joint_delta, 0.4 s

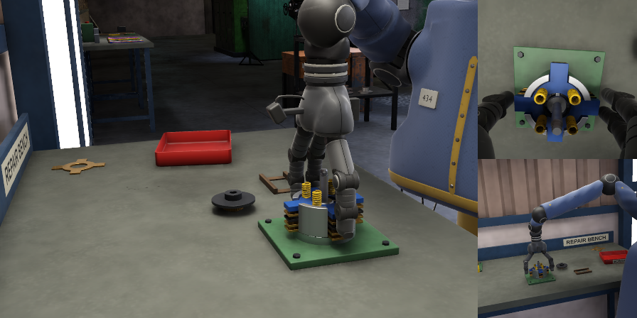R joints 129 -9 -116 85 -61 41 -70, 701 273 58, 1 0 -100, -25 -97 0, 129, tips 0 -77 177, 15 75 179, -15 75 178. Torso joints 466. Base. Camera 1172 902 347, -45 -85 -27, -88 48 -4

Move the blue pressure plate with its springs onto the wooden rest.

R500500500499500500500496t500504500i500497500m500497500 B500500500
